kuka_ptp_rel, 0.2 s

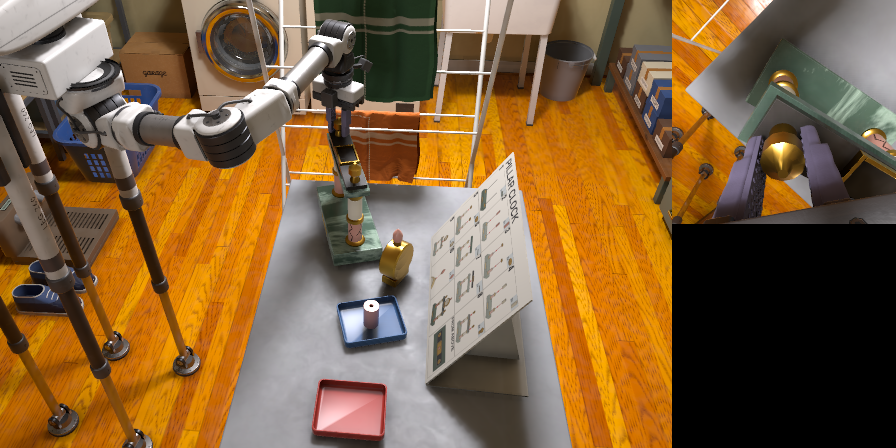R joints 21 100 -81 98 -79 98 6, 688 248 234, 0 0 -100, 95 -30 0, 27. Torso joints 656. Camera 1057 -924 1005, -23 72 -66, 96 29 -2

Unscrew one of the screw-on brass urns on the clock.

PTP_REL {A1 -0.21, A2 -1.72, A3 1.54, A4 0.19, A5 -1.50, A6 1.88, A7 -23.02}
GRIP(0.0)
